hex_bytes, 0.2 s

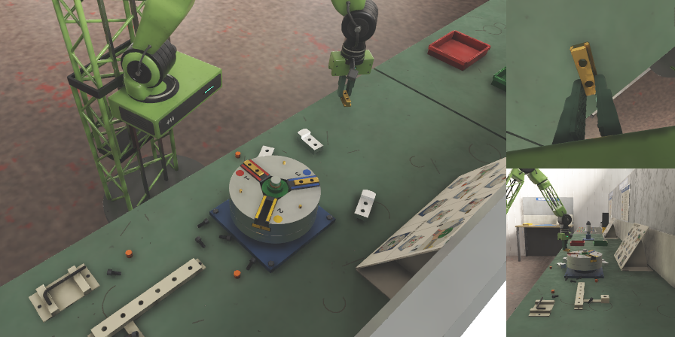R 287 794 1075, 0 100 0, -99 0 -13, 14. Base. Camera 838, 2 72 70, 100 -2 0

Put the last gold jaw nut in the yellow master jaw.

9A88996F98017FF514FF9800800800
